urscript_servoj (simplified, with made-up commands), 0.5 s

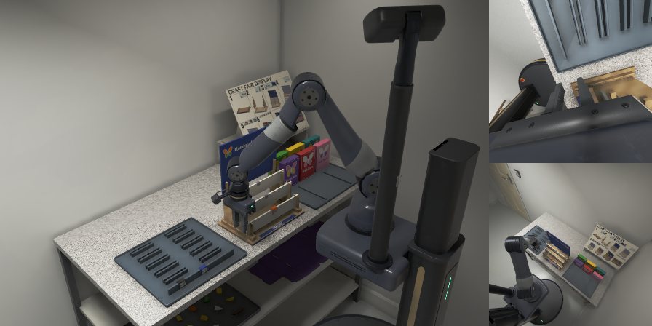R joints -42 43 93 -1 45 -47, 387 292 907, 0 -1 -100, 100 -2 0, 28. Torso joints 548. Base. Camera -543 1163 1821, 64 -62 -46, -70 -71 -2
servoj([-0.7311, 0.7427, 1.6228, -0.0099, 0.7795, -0.8174])
rq_move(190)
set_torso([0.548])
set_base([0.000, 0.000, 0.0000])

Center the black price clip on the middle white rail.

servoj([-0.9026, 0.9434, 1.2754, -0.0010, 0.9220, -0.6609])
set_base([0.000, 0.000, 0.0001])
